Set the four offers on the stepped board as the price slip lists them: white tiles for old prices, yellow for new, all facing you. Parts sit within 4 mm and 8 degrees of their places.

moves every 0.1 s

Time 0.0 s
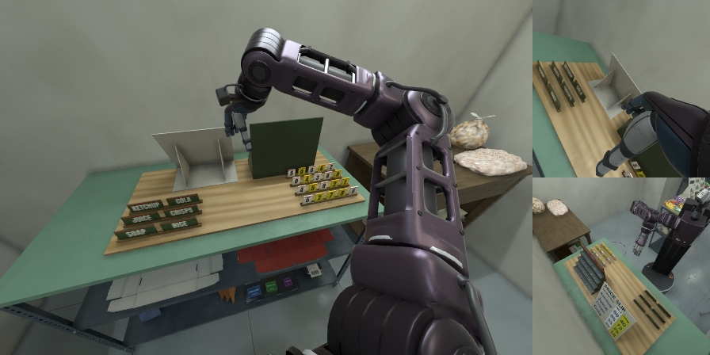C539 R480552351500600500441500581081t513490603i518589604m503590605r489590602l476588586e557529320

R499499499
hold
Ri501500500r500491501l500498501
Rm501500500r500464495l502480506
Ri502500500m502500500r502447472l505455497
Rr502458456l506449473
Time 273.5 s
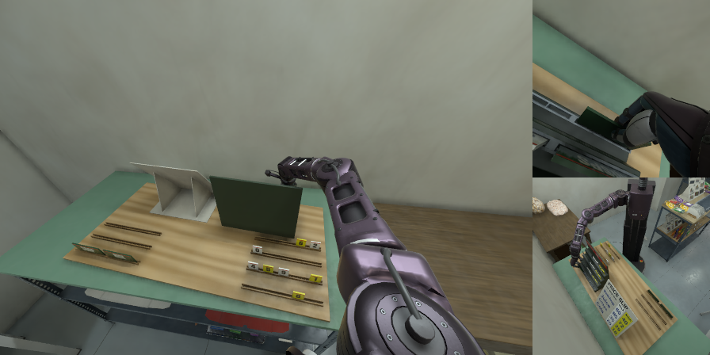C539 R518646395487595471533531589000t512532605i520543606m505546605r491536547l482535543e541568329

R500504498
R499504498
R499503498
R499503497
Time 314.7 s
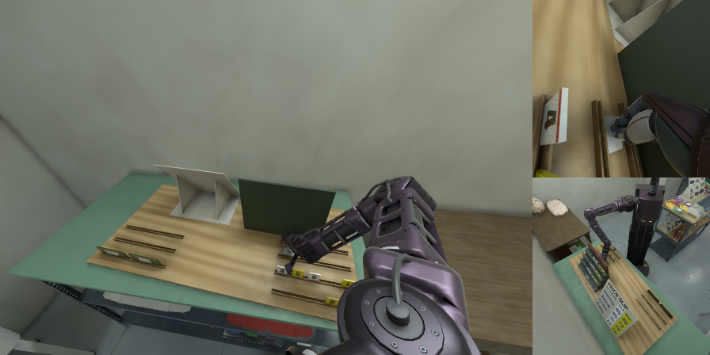C539 R520664340518598511446500584000t511536604i519538604m505542605r492536547l482535543e571571316

R487503502
R487503502
R486503503500500501500
R486503503
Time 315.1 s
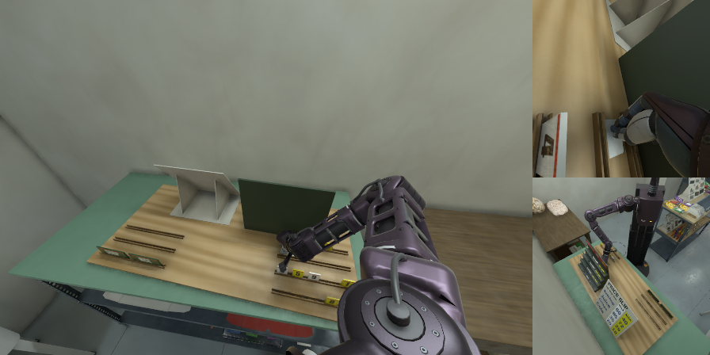C539 R516664341518598512446500584000t510535604i519537604m505542605r492536547l482535543e568572318

R487503502
R487503502
R487503502
R487503502
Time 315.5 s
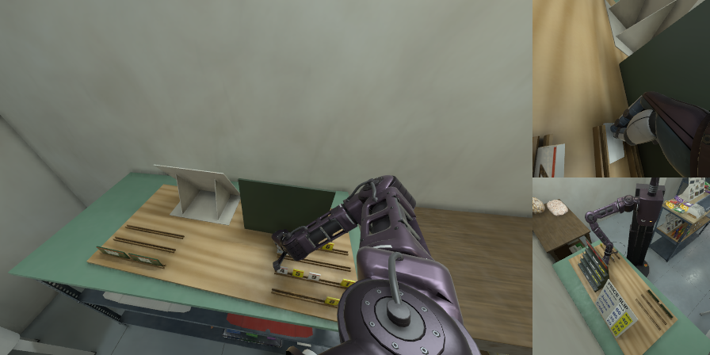C539 R511664342517598512446500584000t510535604i519537604m505542605r492536547l482535543e565573320

R486503502
R487503502
R487503502
R487503503
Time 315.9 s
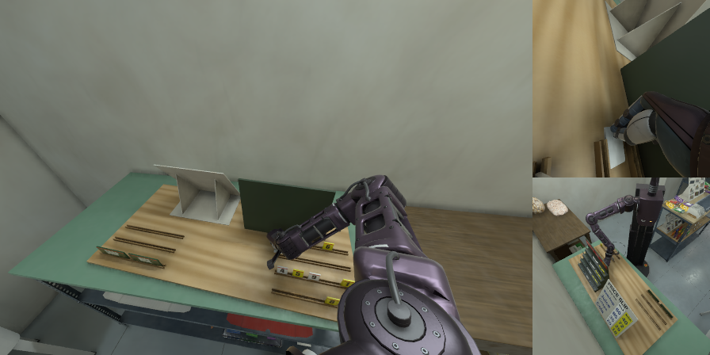C539 R507664343517598511446500584000t510535604i519538604m505542605r492536547l482535543e561574322

R486503503
R486503502
R487503501
R489503498
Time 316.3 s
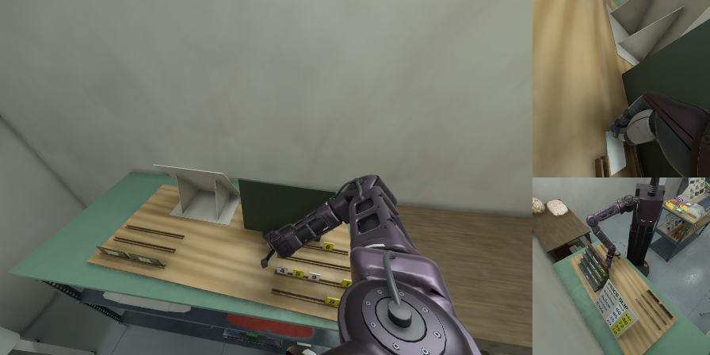C539 R502664344517598512446500584000t510536604i519538604m505542605r492536547l482535543e558575323

R490503495
R490503493m500495498
R490503492
R490503491
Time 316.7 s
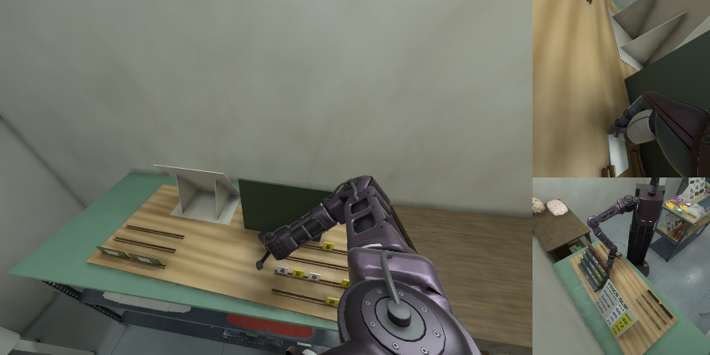C539 R499664342517598512446499584000t510536604i519538604m505543605r492536547l482535543e555576324

R490503491t504508498r500500501
R490504491l500500501
R492501494500501500500t502508498i500499500m500496499
Rt502507498i500501500m500497499r500499502l501499502
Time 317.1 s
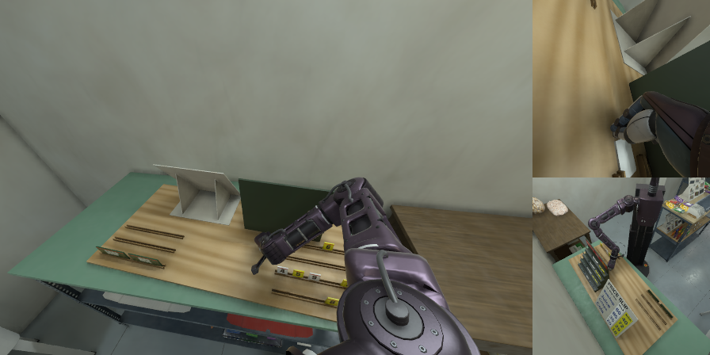C539 R496664339517598511446500584000t511536605i519538604m506542606r492536548l482535543e552578324

Rt502505499r500499503l501499502
Ri500501500m499498498r500499503l501499503
Rt502507498i500499500m499497498r500500503
hold
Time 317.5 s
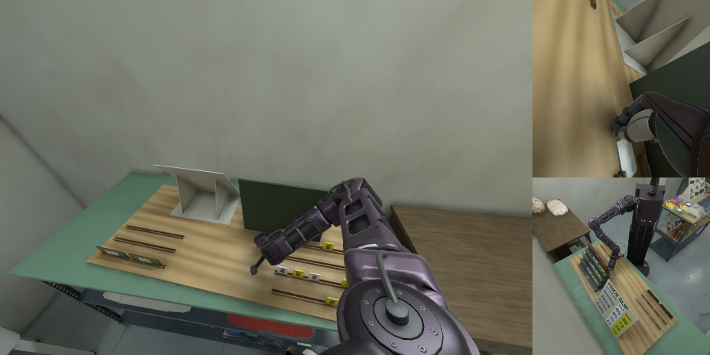C539 R495664339517598511447500585000t511536605i519540605m505543605r492535551l482533546e552578324

R499498499m500496498r500500501
R499493499t502505498i499500500m500497499
R498485499t501504499i499500500l500500501
R499477499i500499500r500499501
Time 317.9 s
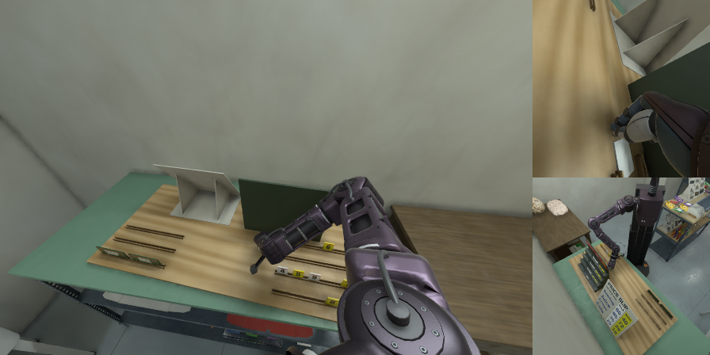C539 R495662339517598511447500585000t512536605i519541605m505543606r492535552l482533547e553577324

R500472499t501505498
R500469499t501504499
R499474499l500500501
R499485499t501505498
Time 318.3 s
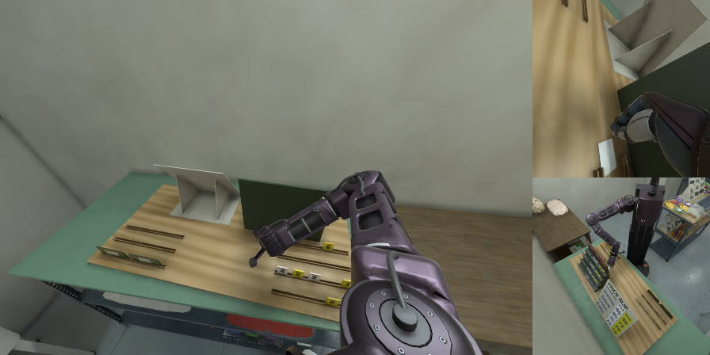C539 R495651339517598511447500585000t512536605i520541605m505543606r492534553l482533548e557572324

Rt501504499
hold
Rt501505498
Rt501504499
hold
Rt501505498
Rt501504499
hold
Rt501505498
Rt501504499
hold
Rt501505498
Rt501504499
hold
Rt501505498
Rt501504499
hold
Rt501505498
Rt501504499
hold
Rt501505498
Rt501504499
hold
Rt501505498
Rt501504499
hold
Rt501505498
Rt501504499
hold
Rt501505498
Rt501504499
hold
Rt501505498
Rt501504499
hold
Rt501505498
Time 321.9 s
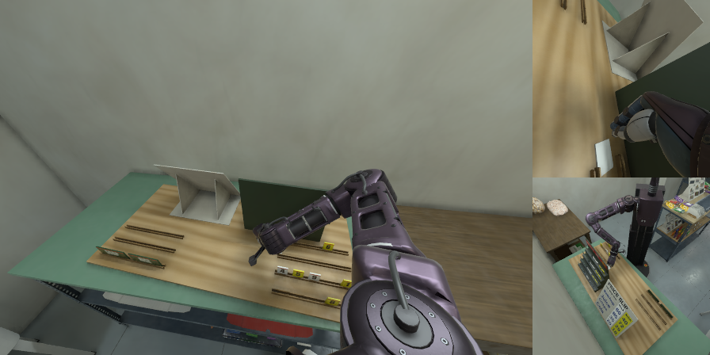C539 R495650339517598511447500585000t512536605i520541605m505543606r492534553l482533549e558571324

R499493498t501504499m500498499
R499483498e505490500
R499482498t501505498e505489500
R500490499t500504499
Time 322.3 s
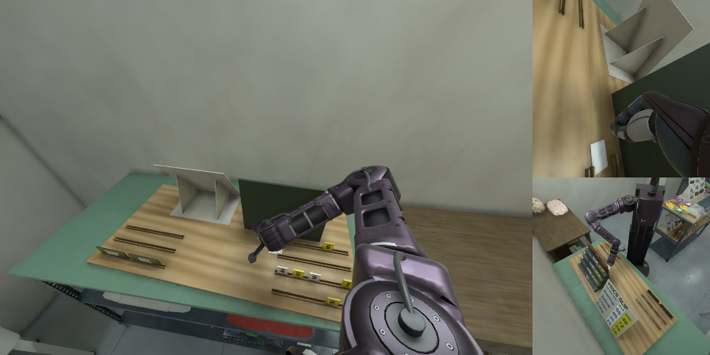C539 R495645338517598511447500585000t512536605i520542605m506543606r492534553l482533549e559569324

Rr500500501
hold
hold
hold
B501502496
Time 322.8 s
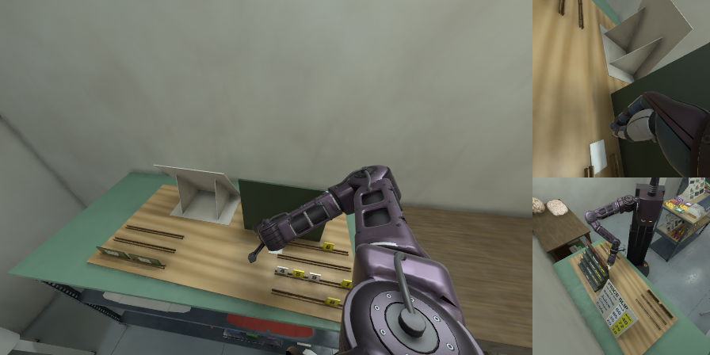C539 R495645338517598511447500585000t512536605i520542605m506543606r492534554l482533549e559569324

B502508489
B504515479
B506521470
B508527461
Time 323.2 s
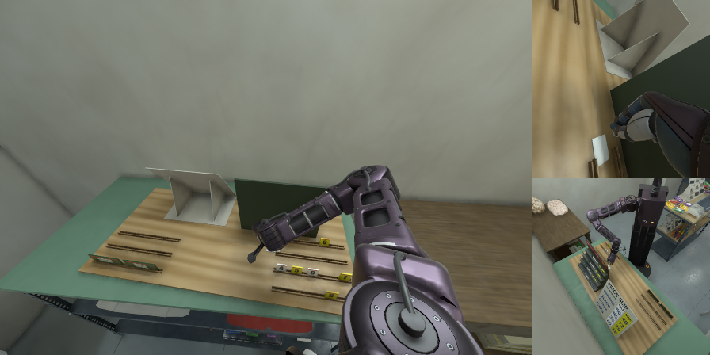C539 R495645338517598511447500585000t512536605i520542605m506543606r492534554l482533549e558569325

B510533452
B512537445
B514541438
B515546432
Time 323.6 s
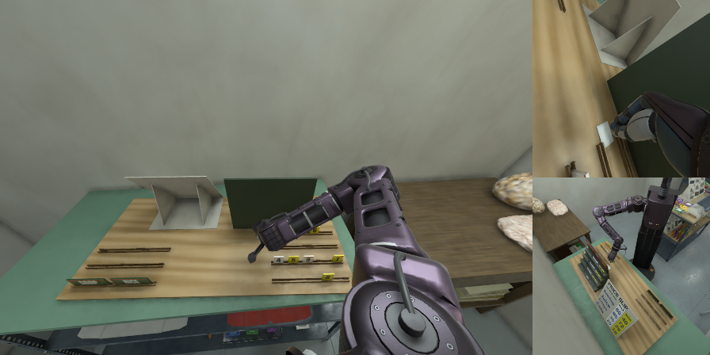C539 R495645338517598511447500585000t512536605i520542605m506543606r492534554l482533549e558569326

B516550427
B517552424
B519554420
B519554419
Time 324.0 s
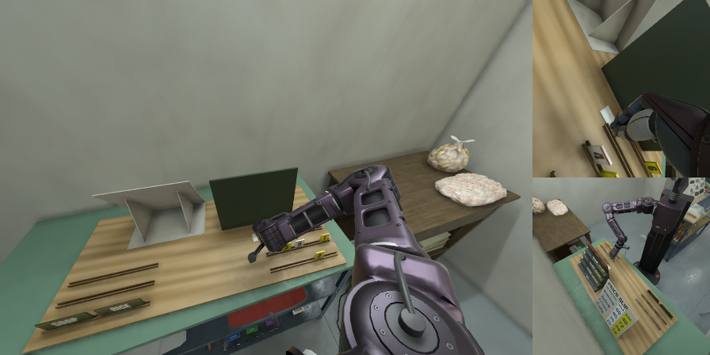C539 R495645339517598511447500585000t512536605i520542605m506543606r492534554l482533549e558569327

B519555418
B519554419
B518554420
B517552423
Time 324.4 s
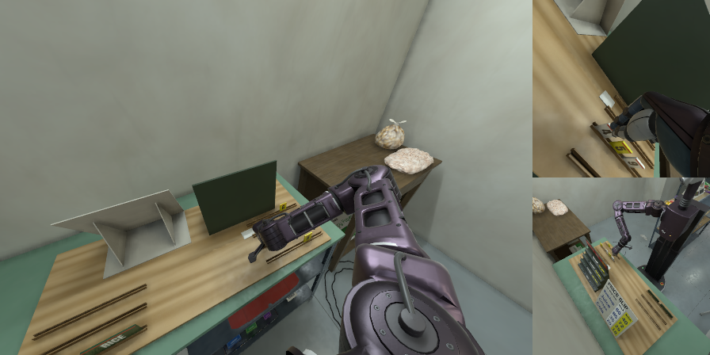C539 R495645339517598511447500585000t512536605i520542605m506543606r492534554l482533549e559569324

B516549428
B515545434
B514541440
B512536446
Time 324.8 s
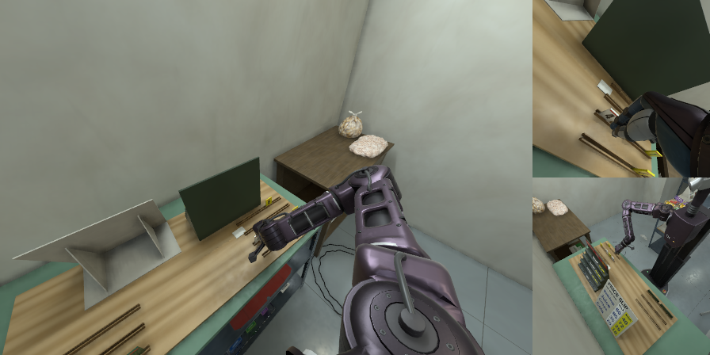C539 R495645339517598511447500585000t512536605i520542605m506543606r492534554l482533549e559569326

B510531454
B507525462
B505519471
B504513481
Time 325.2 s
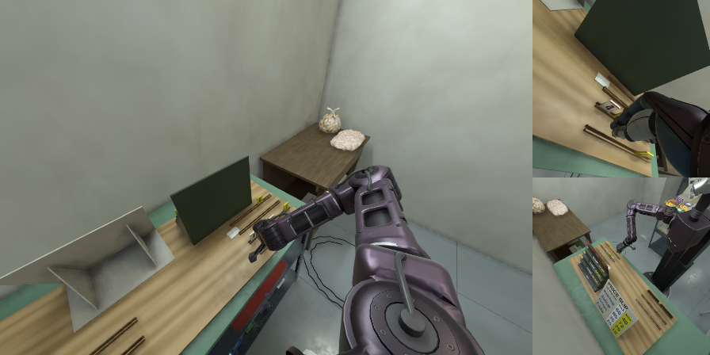C539 R496645339517598511447500585000t512536605i520542605m506543606r492534554l482533549e560569325

B502507490
hold
hold
hold
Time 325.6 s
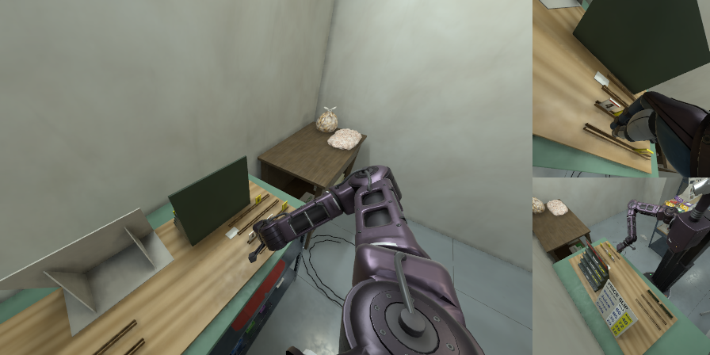C539 R495645338517598511447500585000t512536605i520542605m506543606r492534554l482533549e559569324

hold
hold
hold
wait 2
Ri499499500
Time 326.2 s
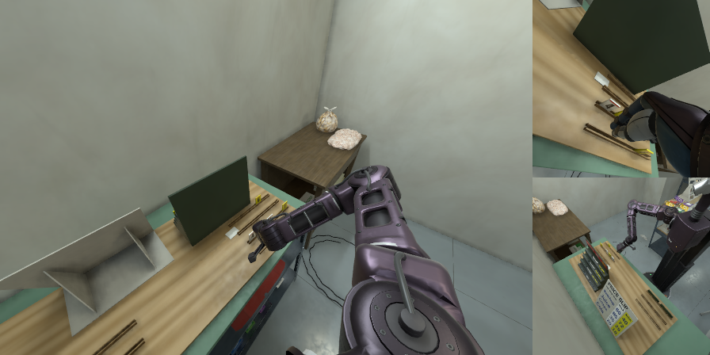C539 R495645338517598511447500585000t512536605i520542605m506543606r492534554l482533549e559569324

Rt500497501i500507502
Rt500481502i501521503m498490485
Rt499465501i498534502m498489470r500500501l500499501
Rt500461497i495535498m500496463
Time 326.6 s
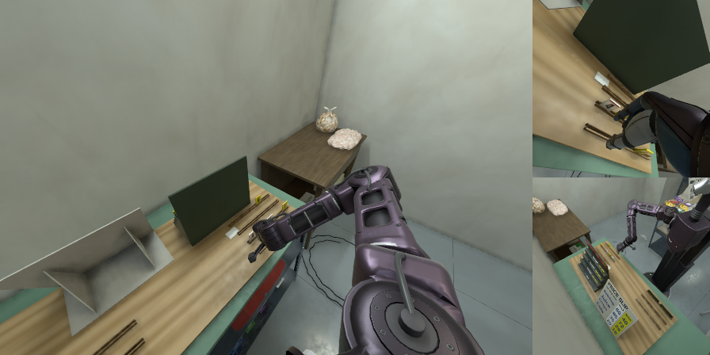C539 R495645338517598511447500585015t512519607i520560609m504532589r492534554l482533549e559569324

Rt501471496i493528496m501503475
Ri495517496m501504488
Ri497509497m501502496
hold
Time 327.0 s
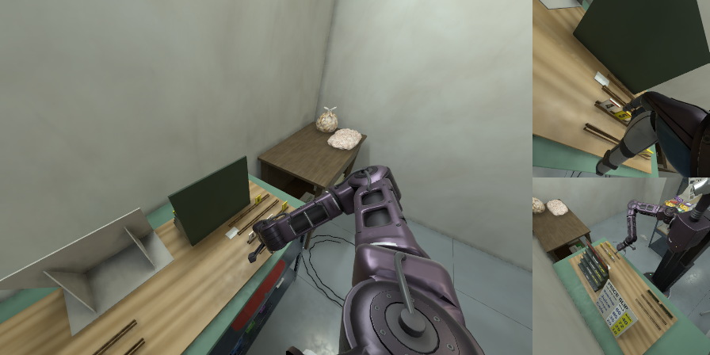C539 R495645338517598511447500585058t513490604i514588604m505536563r492534555l482532550e559569324

Rm500501499
R498498500t499506501i499494500
R494494502500499500500t500510499i499486494
R487491505499497501500t500513493i500484488
R477496511497495504500t500512488i500490488
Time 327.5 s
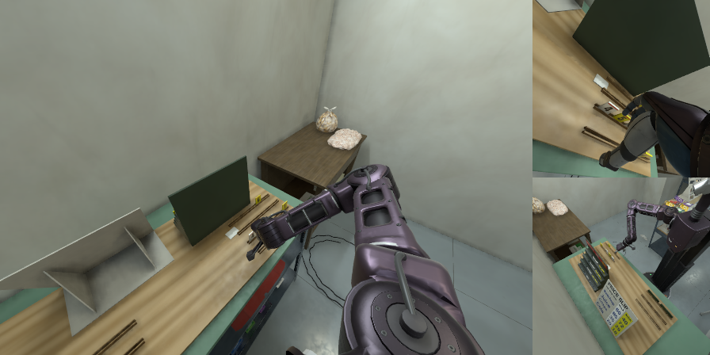C539 R493643339517598511445500584042t513501602i512573598m505537562r492534555l482532550e558568324

R467505516496493506500t499508488i500497494
R458512522497490505500t500503494i500499498
R451516525499488502500t500501500i500498499e458506512
R449519526504488497500t500504501i501495498m500500498r500500498l500501499e446507512
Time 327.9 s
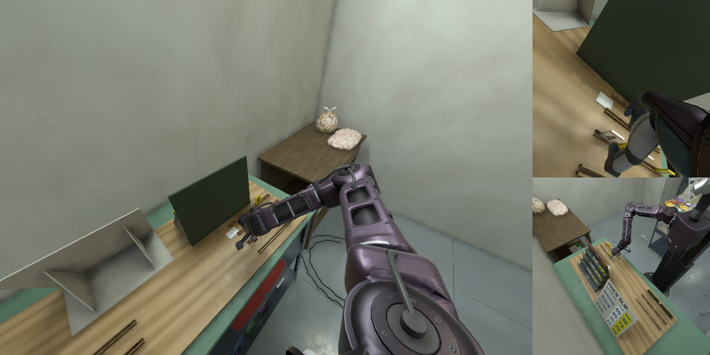C539 R478647347510599508436500576032t513508592i513569592m505537562r492534555l482532550e547569328

R450521525508488492500t500501499i500501500m501500500r500500501l501500500e441512508
R457520522512489489500i500502500m500500501r500500501e444514503
R467518516513491488500m500500501l500500501e451513499
R480517509511494491500
